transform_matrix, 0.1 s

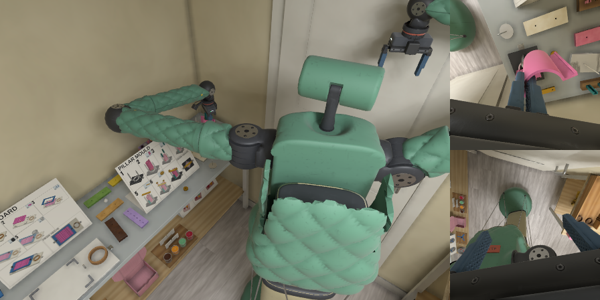R 348 -235 782, 0 0 -100, 0 -100 0, 110. L 595 535 284, -1 1 -100, 83 56 0, 5. Base. Camera -651 135 1289, 70 18 -69, 21 -98 -4
right matrix: 1.000 0.000 -0.001 0.348 0.000 -1.000 -0.001 -0.235 -0.001 0.001 -1.000 0.782; gripper: 0.110
left matrix: -0.562 0.827 -0.009 0.595 0.827 0.562 0.006 0.535 0.010 -0.004 -1.000 0.284; gripper: 0.005
base: 0.000 0.000 0.000

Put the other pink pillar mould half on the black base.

right matrix: 1.000 0.000 -0.002 0.347 0.000 -1.000 0.000 -0.235 -0.002 0.000 -1.000 0.782
left matrix: -0.465 0.885 -0.001 0.616 0.885 0.465 0.008 0.500 0.007 0.003 -1.000 0.249; gripper: 0.000
